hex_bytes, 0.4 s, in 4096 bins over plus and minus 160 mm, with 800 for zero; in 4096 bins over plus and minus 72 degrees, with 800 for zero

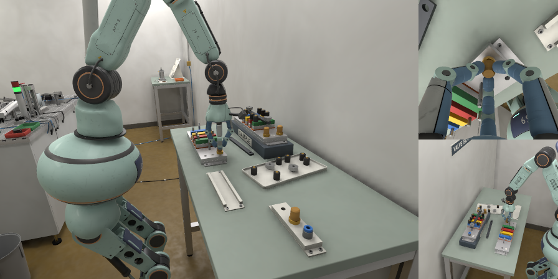R 24 328 820, 1 100 0, -88 1 -48, 15, tips 0 -15 146, 14 8 146, -14 9 147. Base. Camera 390, -2 35 94, 100 4 0

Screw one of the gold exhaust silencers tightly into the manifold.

8018007ED7F67F2745D4D80079B80585B83A8077A9847806800800800
